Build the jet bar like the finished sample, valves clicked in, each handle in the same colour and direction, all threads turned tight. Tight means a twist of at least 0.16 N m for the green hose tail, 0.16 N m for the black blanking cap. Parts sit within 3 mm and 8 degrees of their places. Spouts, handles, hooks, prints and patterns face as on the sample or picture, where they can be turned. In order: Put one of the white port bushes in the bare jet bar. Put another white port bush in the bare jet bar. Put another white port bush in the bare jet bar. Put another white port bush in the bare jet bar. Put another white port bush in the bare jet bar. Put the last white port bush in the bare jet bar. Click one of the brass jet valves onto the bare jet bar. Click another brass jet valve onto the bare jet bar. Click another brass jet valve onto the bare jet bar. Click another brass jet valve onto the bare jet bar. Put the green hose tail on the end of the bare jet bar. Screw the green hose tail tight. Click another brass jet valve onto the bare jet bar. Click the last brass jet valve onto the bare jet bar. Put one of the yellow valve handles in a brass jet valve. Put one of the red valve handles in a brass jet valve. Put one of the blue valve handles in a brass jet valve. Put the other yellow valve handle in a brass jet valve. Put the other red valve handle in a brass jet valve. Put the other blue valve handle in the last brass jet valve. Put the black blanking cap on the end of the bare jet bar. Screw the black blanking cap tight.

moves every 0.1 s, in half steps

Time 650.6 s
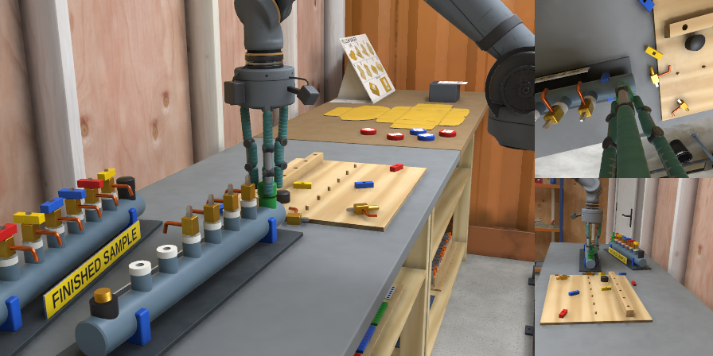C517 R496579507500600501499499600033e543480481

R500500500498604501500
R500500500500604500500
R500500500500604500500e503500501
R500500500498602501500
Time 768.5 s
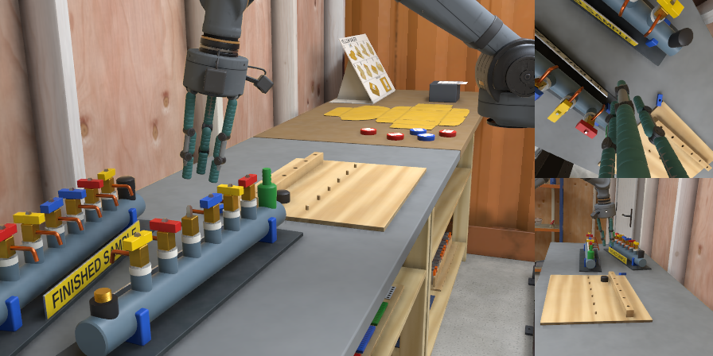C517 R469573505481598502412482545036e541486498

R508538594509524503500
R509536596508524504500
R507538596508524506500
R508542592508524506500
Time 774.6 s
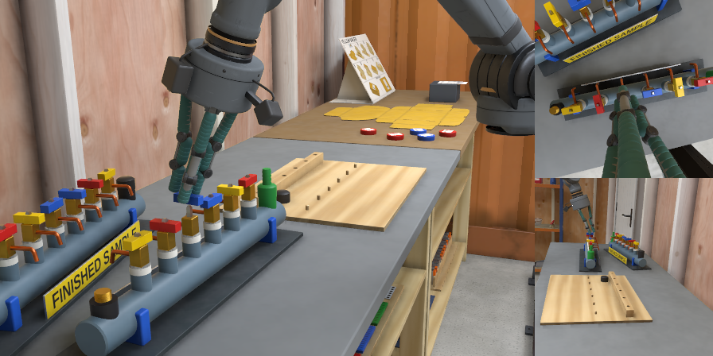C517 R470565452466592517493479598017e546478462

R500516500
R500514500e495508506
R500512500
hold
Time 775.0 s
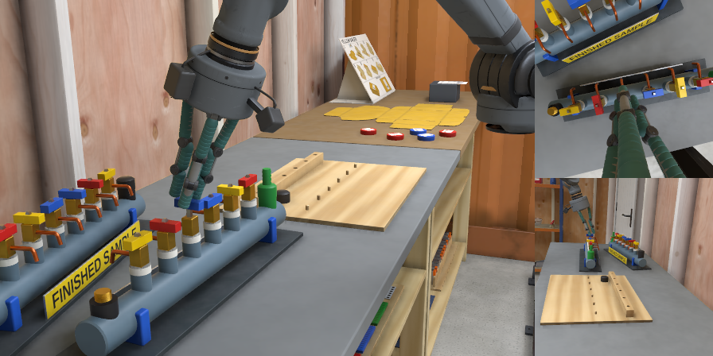C517 R470567452465592517493479598017e546479462

hold
R498518501
R498526501
R498530501
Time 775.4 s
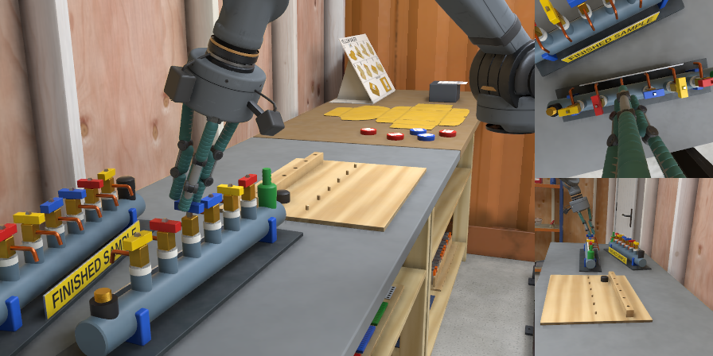C517 R470568452465592517493479598017e546479462

R498528501
R498526501
R500528500
hold
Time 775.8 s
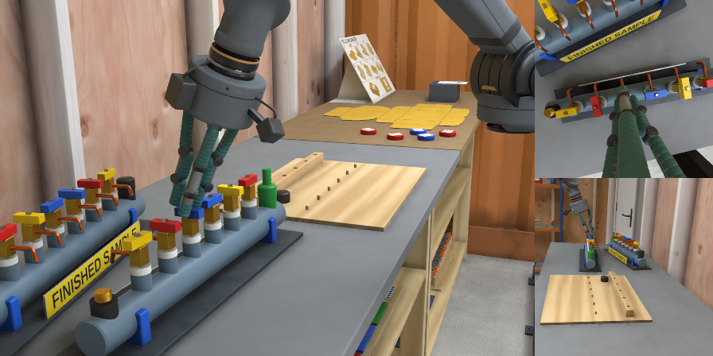C517 R470570452464592517493480598017e545480462

R501528502501500497500
hold
hold
R500520500
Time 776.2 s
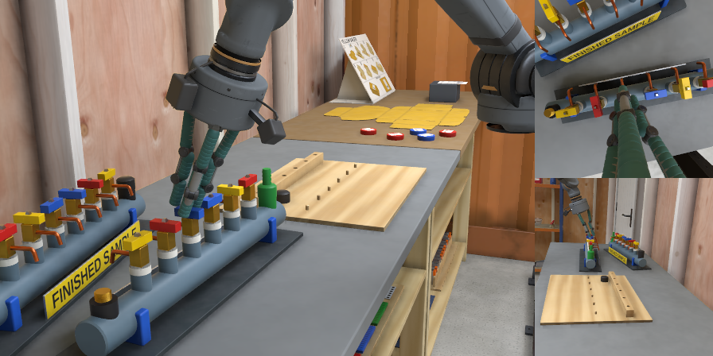C517 R470570452464592517493479598017e545480462

R500512500
R500504500
R500498500
hold
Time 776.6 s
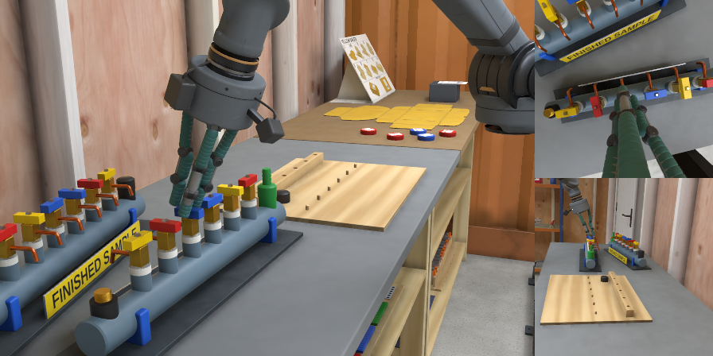C517 R469570452465592517493479598017e545480462

hold
hold
hold
R500498500500500500512
hold
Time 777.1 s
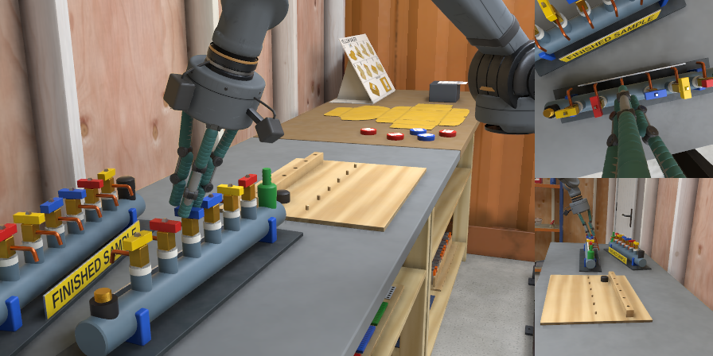C517 R469570452465592517493479598018e545480462

hold
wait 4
R500500500
hold
hold
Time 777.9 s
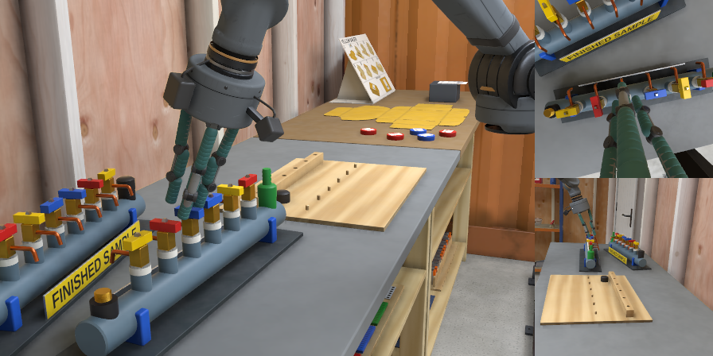C517 R469570452465592517493479598029e545480462

R508480500
R516456505500502500529
R524440530500504500500
R527436561501506502500
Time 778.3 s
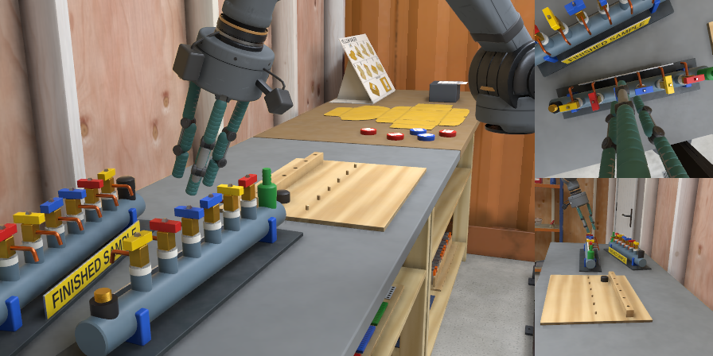C517 R473559456465592518495479598039e550475464

R529436579501508502500
R530444583503508501500
R534462588503508501500
R536482596503510501500
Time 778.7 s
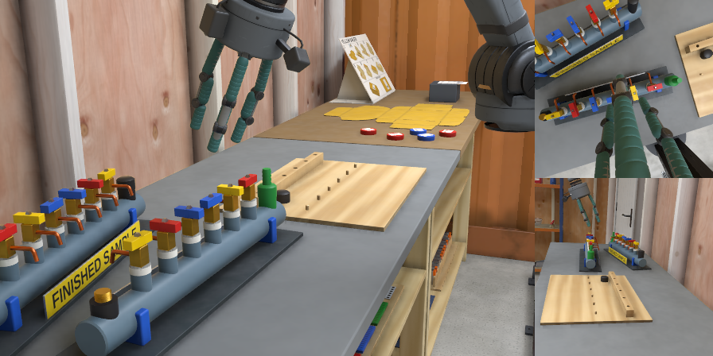C517 R480549475464591521501478598058e560468476

R537502599502510499500
R535516598502508499500
R534526596501508502500
R535532594501508502500
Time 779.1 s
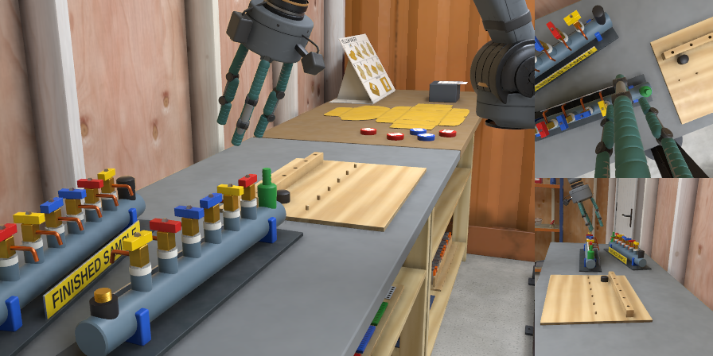C517 R488553497464590524508478597058e568465487

R537538591501508502500
R535540592503508501500
R535542592503508501500
R534544590501508502500
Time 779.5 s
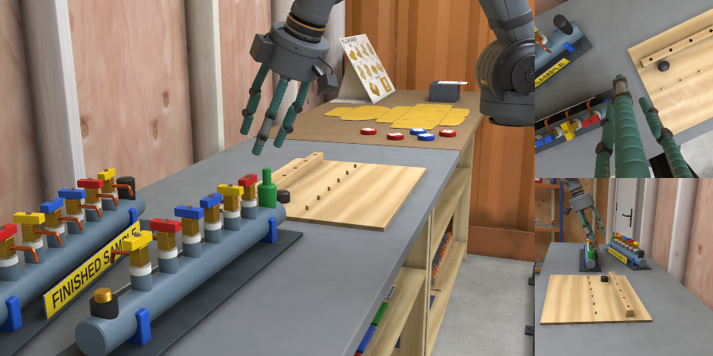C517 R496562517464590527514477596058e572465496

R534546588501508502500
R531550587501508504500
R530556583503508503500
R531562578503506501500
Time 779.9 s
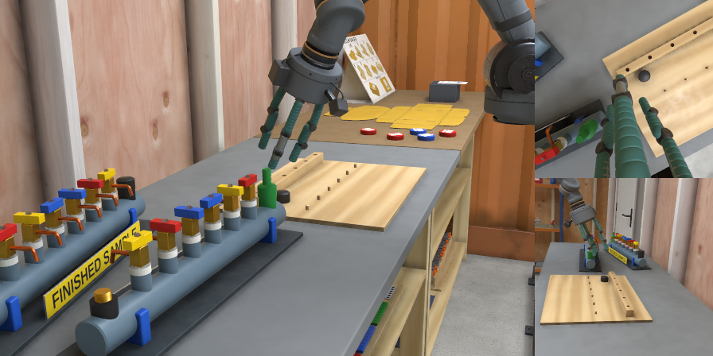C517 R502574536464589530520476595058e571467505

R527570573501506502500e480528558
R525572566501508502500
R521556548501506502500
R511536528
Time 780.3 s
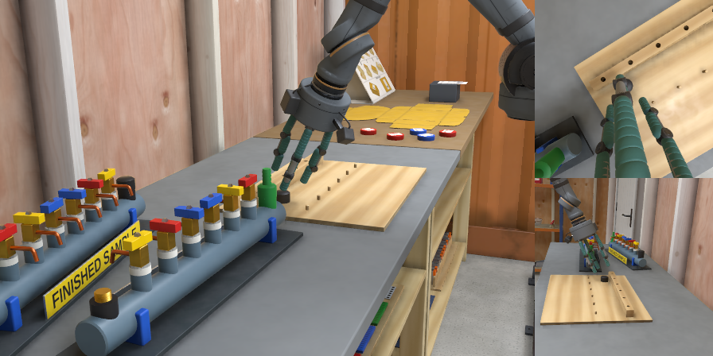C517 R507588549465588531524476594058e567474517

R504518513501502502500
hold
R499500503
hold
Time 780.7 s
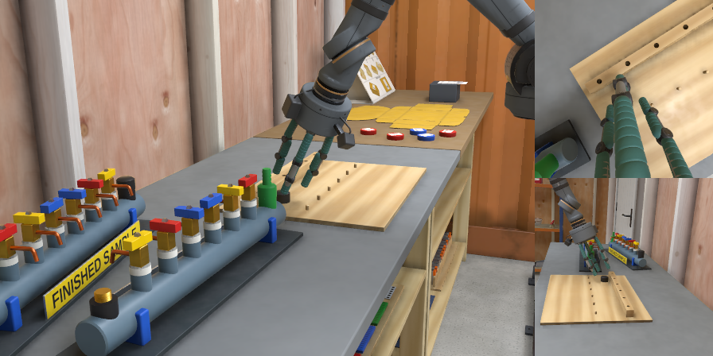C517 R507589550464588532525476594058e568476519

hold
R490504509501498502500
R481512519503498501500
R479520521
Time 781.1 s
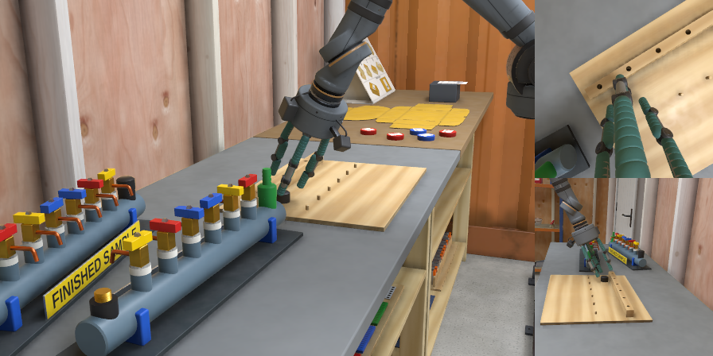C517 R505591553464587532524476594058e566478521

R479524515
R485524511
R490520509
R495510506
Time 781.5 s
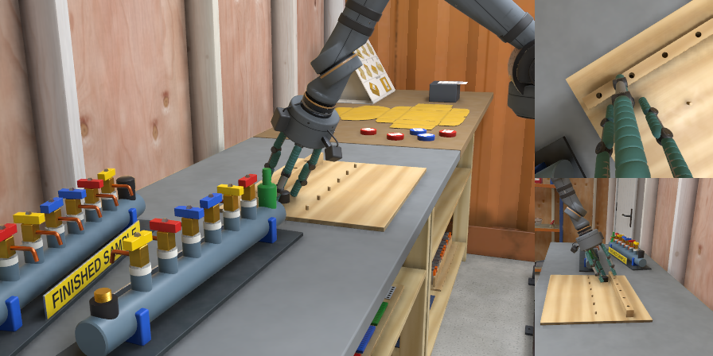C517 R502596555464587532524475594058e562483523

hold
hold
R500500500500500500460
R500500500500500500460
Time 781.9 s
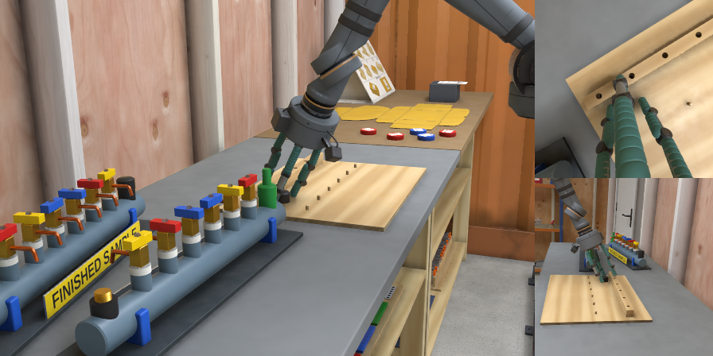C517 R502596555464587532524475594054e562484523

R500500500500500500460
R500500500500500500460
R500502500500500500460
R501502497500500500490
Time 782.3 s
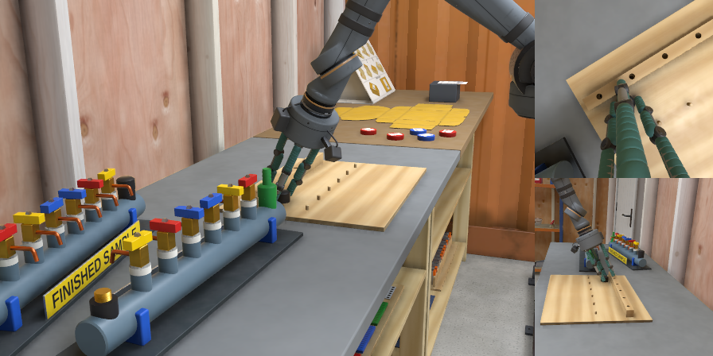C517 R502596555463587533524475594039e563484523

R501502497499500498490
R502502499499500498490
hold
hold
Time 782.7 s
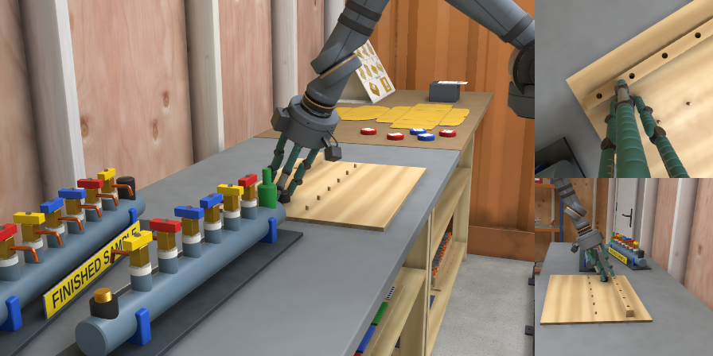C517 R502596555464587533524475594038e562483523

R500480500498498501500
R497454499
R494432487500498500500
R489424470501496497500
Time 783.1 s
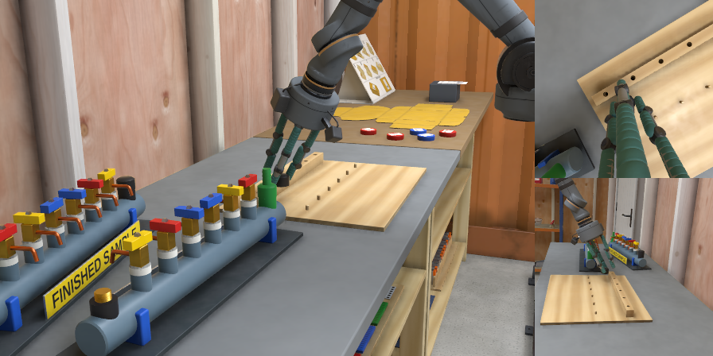C517 R501585554463587531523476595038e564476520

R482420455501494497500
R478420442501494497500
R475420434499492498500
R474426429499490498500
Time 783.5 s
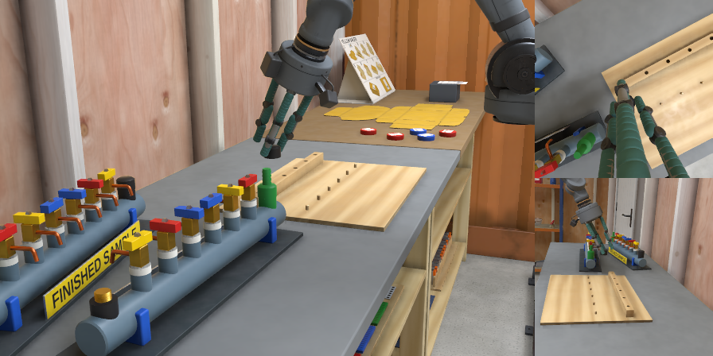C517 R497567541462588529517476595038e570468508

R468436418499490498500
R466446410499492498500
R465458406500492500500
R464470404500492500500
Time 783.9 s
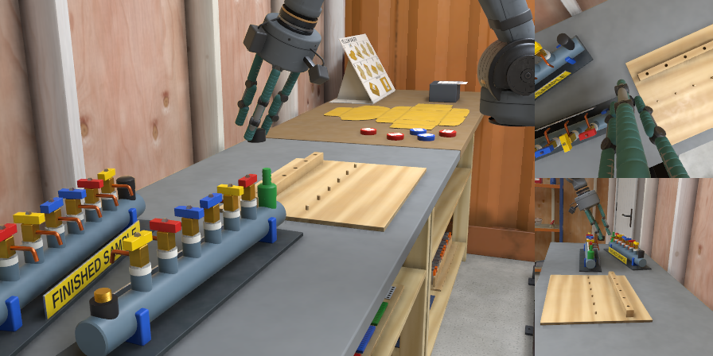C517 R489556521461588527511476596038e571465499

R463480401500490500500
R462488399500490500500
R462494399500492500500
R462496399497492499500
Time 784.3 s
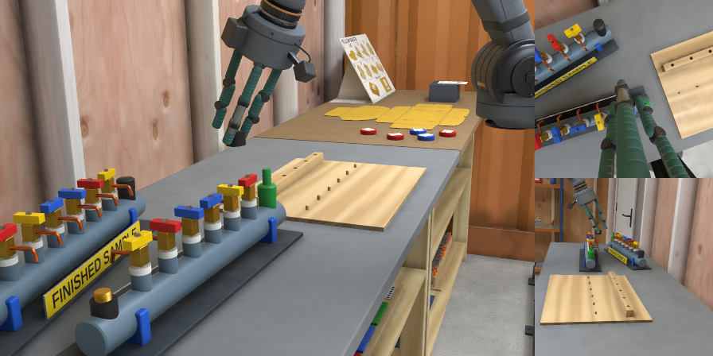C517 R481554498460588524504475597038e566466488

R462498399498492501500
R461498401500492500500
R462498399500490500500
R462498399500490500500
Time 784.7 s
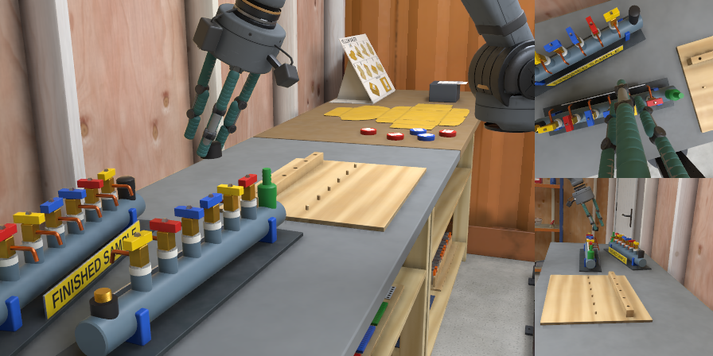C517 R473553476459589521497476597038e558469477

R463498401499492503500
R463496401499492503500
R462496399500492500500
R460498399500492500500
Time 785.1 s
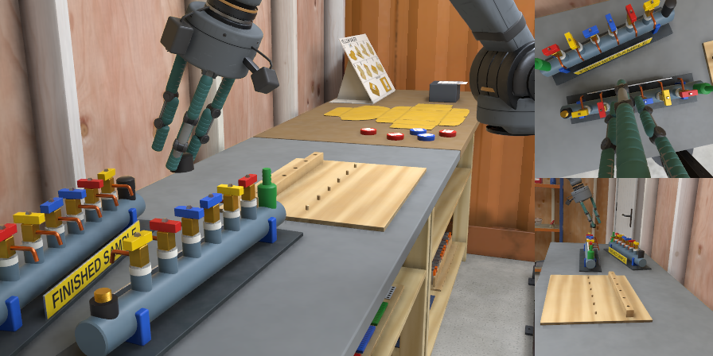C517 R465553454459589518492476597038e550474464

R460498399501490502500
R462498399501490502500
R462500399499492503500
R462506399499492503500
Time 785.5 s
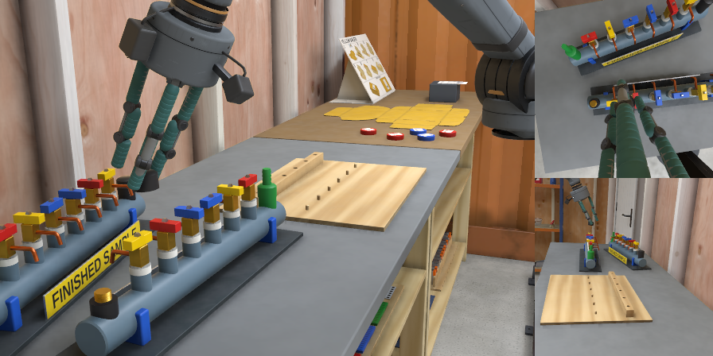C517 R457553431457589516486476596038e542483449

R461518401501490502500
R463532407501490502500
R470558425499490503500
R478578450499490503500
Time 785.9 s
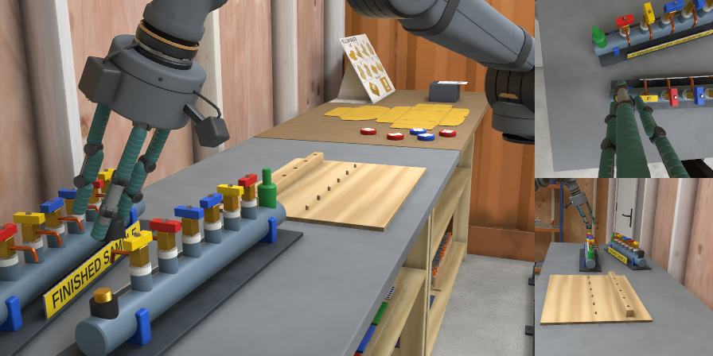C517 R451563413457589513479476595038e534498434

R485570473499492503500
R491550486499494503500
R496526493
R499510496
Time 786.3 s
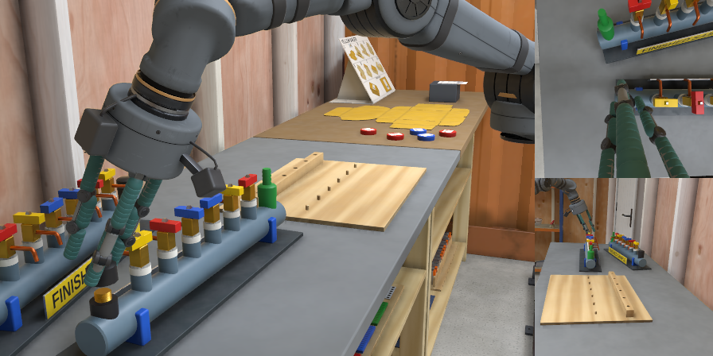C517 R449573410455589511476476594038e533504432

hold
hold
hold
R499504503
R497510503
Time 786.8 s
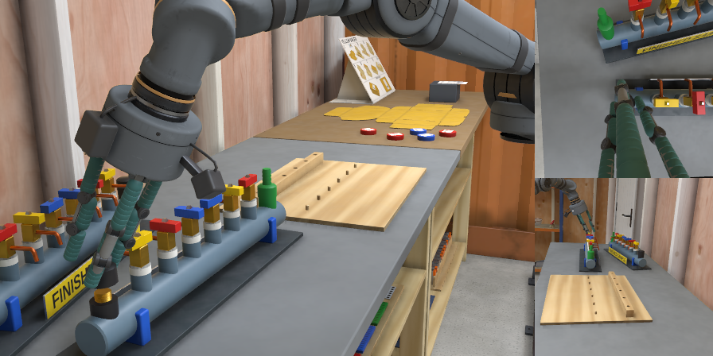C517 R449574410455589511476476594038e533504432

R497514503
R498514501
R502516499
R502514499
